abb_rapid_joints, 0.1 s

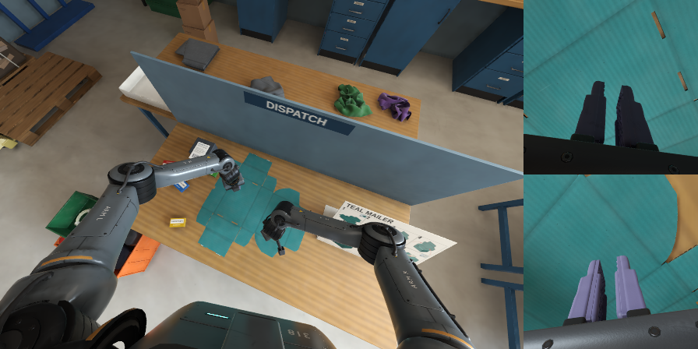R joints 43 16 -98 88 -65 -44 113, 270 -28 878, 0 0 -100, -67 74 0, 16. L joints 56 27 -98 68 -56 -19 -20, 456 190 878, 0 0 -100, 53 -85 0, 16. Torso joints 657. Base. Head 10 69. Camera 215 10 1764, 36 6 -93, 18 -98 0
T_ROB_R: MoveAbsJ [43.3,15.6,-97.6,87.8,-64.6,-43.7,112.9], vmax, fine, tool0;
T_ROB_R: g_MoveTo 15.6;
T_ROB_L: MoveAbsJ [56.0,27.0,-98.0,68.4,-56.3,-19.0,-20.2], vmax, fine, tool0;
T_ROB_L: g_MoveTo 16.0;
Set_torso [656.9];
Set_base [0.0,0.0,0.0];
Set_head [10.1,68.8];

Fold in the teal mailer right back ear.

T_ROB_R: MoveAbsJ [43.0,15.0,-98.0,86.4,-63.5,-43.5,111.7], vmax, fine, tool0;
T_ROB_L: MoveAbsJ [55.5,26.9,-98.2,67.5,-55.5,-18.8,-20.8], vmax, fine, tool0;
Set_base [0.1,0.0,0.0];
